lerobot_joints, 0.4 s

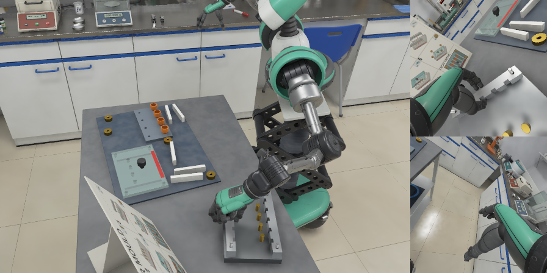R joints 15 79 39 137 86 -99 40, 390 -308 207, 0 0 -100, 100 0 0, 96, tips 15 -12 123, 21 106 124, 4 106 125, -13 107 122, -28 104 102. L joints -15 60 68 76 78 -87 -42, 328 713 48, -1 2 -100, -100 1 1, 29, tips 15 -24 124, 24 -67 125, 7 -68 126, -9 -40 63, -20 -36 59. Torso joints 161. Base. Camera 398 1368 844, 0 -79 -61, -100 -2 3
{"right_j1.pos": 15.3, "right_j2.pos": 79.3, "right_j3.pos": 38.8, "right_j4.pos": 137.2, "right_j5.pos": 86.2, "right_j6.pos": -98.5, "right_j7.pos": 40.5, "right_grip.pos": 100, "right_thumb_x.pos": 15.0, "right_thumb_y.pos": -12.0, "right_thumb_z.pos": 123.1, "right_index_x.pos": 21.1, "right_index_y.pos": 105.6, "right_index_z.pos": 124.2, "right_middle_x.pos": 4.0, "right_middle_y.pos": 106.3, "right_middle_z.pos": 125.3, "right_ring_x.pos": -12.5, "right_ring_y.pos": 106.7, "right_ring_z.pos": 121.6, "right_little_x.pos": -28.1, "right_little_y.pos": 104.4, "right_little_z.pos": 102.2, "left_j1.pos": -14.9, "left_j2.pos": 60.3, "left_j3.pos": 67.8, "left_j4.pos": 75.9, "left_j5.pos": 77.7, "left_j6.pos": -86.7, "left_j7.pos": -42.4, "left_grip.pos": 30, "left_thumb_x.pos": 14.9, "left_thumb_y.pos": -23.8, "left_thumb_z.pos": 124.0, "left_index_x.pos": 23.5, "left_index_y.pos": -67.3, "left_index_z.pos": 125.1, "left_middle_x.pos": 6.6, "left_middle_y.pos": -68.1, "left_middle_z.pos": 125.6, "left_ring_x.pos": -9.4, "left_ring_y.pos": -40.4, "left_ring_z.pos": 63.5, "left_little_x.pos": -20.4, "left_little_y.pos": -36.5, "left_little_z.pos": 58.7, "t1.pos": 161.3, "forward.pos": 0.0, "left.pos": 0.0, "turn_left.pos": 0.0}

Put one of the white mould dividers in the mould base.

{"right_j1.pos": 15.3, "right_j2.pos": 79.2, "right_j3.pos": 38.8, "right_j4.pos": 137.2, "right_j5.pos": 86.2, "right_j6.pos": -98.6, "right_j7.pos": 40.4, "right_grip.pos": 100, "right_thumb_x.pos": 14.9, "right_thumb_y.pos": -12.0, "right_thumb_z.pos": 123.1, "right_index_x.pos": 21.1, "right_index_y.pos": 105.6, "right_index_z.pos": 124.3, "right_middle_x.pos": 3.9, "right_middle_y.pos": 106.3, "right_middle_z.pos": 125.3, "right_ring_x.pos": -12.6, "right_ring_y.pos": 106.7, "right_ring_z.pos": 121.6, "right_little_x.pos": -28.1, "right_little_y.pos": 104.3, "right_little_z.pos": 102.2, "left_j1.pos": -14.9, "left_j2.pos": 60.9, "left_j3.pos": 68.3, "left_j4.pos": 75.9, "left_j5.pos": 77.7, "left_j6.pos": -87.4, "left_j7.pos": -42.0, "left_grip.pos": 29, "left_thumb_x.pos": 14.9, "left_thumb_y.pos": -25.2, "left_thumb_z.pos": 124.0, "left_index_x.pos": 23.6, "left_index_y.pos": -66.7, "left_index_z.pos": 125.1, "left_middle_x.pos": 6.6, "left_middle_y.pos": -68.2, "left_middle_z.pos": 125.6, "left_ring_x.pos": -10.4, "left_ring_y.pos": -40.2, "left_ring_z.pos": 65.6, "left_little_x.pos": -20.8, "left_little_y.pos": -38.4, "left_little_z.pos": 58.8, "t1.pos": 161.3, "forward.pos": 0.0, "left.pos": 0.0, "turn_left.pos": 0.0}
